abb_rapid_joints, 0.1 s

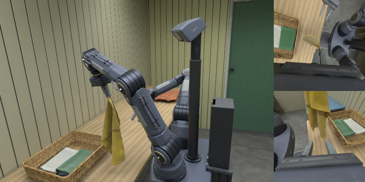R joints 86 38 83 125 1 43 -88, 363 -153 1066, 17 83 -53, 98 -20 0, 43. L joints -18 23 13 60 -4 110 -50, 410 85 1307, -19 -24 -95, -97 -12 23, 3. Torso joints 570. Base. Camera -139 954 1612, 39 -88 -28, -92 -39 -5
T_ROB_R: MoveAbsJ [85.8,37.7,82.7,124.6,0.7,43.0,-88.3], vmax, fine, tool0;
T_ROB_R: g_MoveTo 42.9;
T_ROB_L: MoveAbsJ [-18.5,22.5,13.1,60.4,-4.5,110.1,-49.5], vmax, fine, tool0;
T_ROB_L: g_MoveTo 3.0;
Set_torso [569.7];
Set_base [0.0,0.0,0.0];

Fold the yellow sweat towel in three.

T_ROB_R: MoveAbsJ [85.8,37.8,82.7,124.5,0.6,43.0,-88.3], vmax, fine, tool0;
T_ROB_L: MoveAbsJ [-18.4,23.0,13.1,59.6,-4.2,110.7,-49.4], vmax, fine, tool0;
T_ROB_L: g_MoveTo 3.3;
Set_base [0.2,0.0,0.0];
